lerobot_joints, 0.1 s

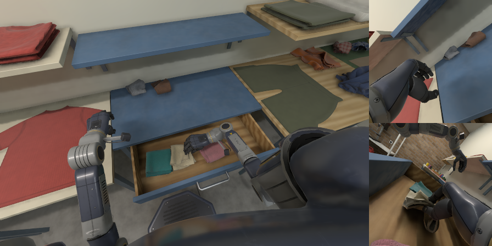R joints -102 -22 98 65 -85 86 69, 364 -126 729, 2 58 -82, 3 82 58, 4, tips 22 33 125, 21 54 126, 8 51 126, -13 47 121, -28 49 109. L joints -57 0 53 119 -4 -54 4, 511 177 932, 47 0 -89, -89 1 -47, 41, tips 15 -19 125, 21 -74 125, 4 -75 125, -12 -75 122, -28 -77 110. Torso joints 581. Base. Head -18 56. Camera 100 -23 1431, 53 -17 -83, -31 -95 0
{"right_j1.pos": -101.8, "right_j2.pos": -21.6, "right_j3.pos": 97.8, "right_j4.pos": 64.5, "right_j5.pos": -84.6, "right_j6.pos": 86.4, "right_j7.pos": 69.1, "right_grip.pos": 4, "right_thumb_x.pos": 21.9, "right_thumb_y.pos": 33.3, "right_thumb_z.pos": 125.2, "right_index_x.pos": 20.8, "right_index_y.pos": 53.6, "right_index_z.pos": 126.5, "right_middle_x.pos": 8.3, "right_middle_y.pos": 50.8, "right_middle_z.pos": 126.0, "right_ring_x.pos": -12.8, "right_ring_y.pos": 47.2, "right_ring_z.pos": 121.4, "right_little_x.pos": -27.7, "right_little_y.pos": 49.0, "right_little_z.pos": 109.3, "left_j1.pos": -56.8, "left_j2.pos": 0.0, "left_j3.pos": 52.8, "left_j4.pos": 118.6, "left_j5.pos": -4.0, "left_j6.pos": -53.9, "left_j7.pos": 3.6, "left_grip.pos": 42, "left_thumb_x.pos": 14.7, "left_thumb_y.pos": -18.9, "left_thumb_z.pos": 124.5, "left_index_x.pos": 21.2, "left_index_y.pos": -74.3, "left_index_z.pos": 125.5, "left_middle_x.pos": 4.0, "left_middle_y.pos": -74.8, "left_middle_z.pos": 125.5, "left_ring_x.pos": -12.2, "left_ring_y.pos": -74.7, "left_ring_z.pos": 121.9, "left_little_x.pos": -27.7, "left_little_y.pos": -77.0, "left_little_z.pos": 109.5, "t1.pos": 581.4, "forward.pos": 0.0, "left.pos": 0.0, "turn_left.pos": 0.0, "pan.pos": -18.0, "tilt.pos": 55.9}

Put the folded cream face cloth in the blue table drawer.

{"right_j1.pos": -102.7, "right_j2.pos": -22.2, "right_j3.pos": 98.6, "right_j4.pos": 64.1, "right_j5.pos": -85.2, "right_j6.pos": 86.6, "right_j7.pos": 68.9, "right_grip.pos": 0, "right_thumb_x.pos": 20.9, "right_thumb_y.pos": 75.5, "right_thumb_z.pos": 103.5, "right_index_x.pos": 18.9, "right_index_y.pos": 28.2, "right_index_z.pos": 114.0, "right_middle_x.pos": 4.7, "right_middle_y.pos": 38.7, "right_middle_z.pos": 119.3, "right_ring_x.pos": -12.8, "right_ring_y.pos": 47.9, "right_ring_z.pos": 121.3, "right_little_x.pos": -27.6, "right_little_y.pos": 49.2, "right_little_z.pos": 109.2, "left_j1.pos": -56.8, "left_j2.pos": 0.0, "left_j3.pos": 52.8, "left_j4.pos": 118.6, "left_j5.pos": -4.0, "left_j6.pos": -53.9, "left_j7.pos": 3.6, "left_grip.pos": 43, "left_thumb_x.pos": 14.8, "left_thumb_y.pos": -18.2, "left_thumb_z.pos": 124.6, "left_index_x.pos": 21.1, "left_index_y.pos": -74.2, "left_index_z.pos": 125.5, "left_middle_x.pos": 3.9, "left_middle_y.pos": -74.7, "left_middle_z.pos": 125.5, "left_ring_x.pos": -12.2, "left_ring_y.pos": -74.9, "left_ring_z.pos": 122.0, "left_little_x.pos": -27.7, "left_little_y.pos": -77.1, "left_little_z.pos": 109.5, "t1.pos": 581.4, "forward.pos": 0.0, "left.pos": -0.1, "turn_left.pos": 0.0, "pan.pos": -17.9, "tilt.pos": 55.9}
